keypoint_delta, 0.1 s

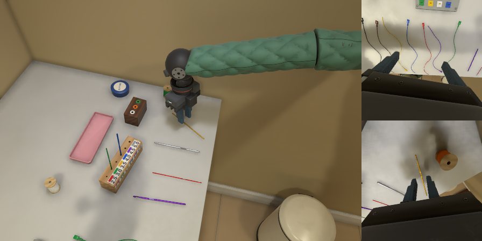R 65 719 557, 13 98 -12, 69 0 73, 25. L -150 570 6, 0 100 0, 37 0 93, 110. Camera 753, 6 80 60, 100 -7 0

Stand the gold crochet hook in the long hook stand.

R501515501499501500499501500 L500500500500500500500500500
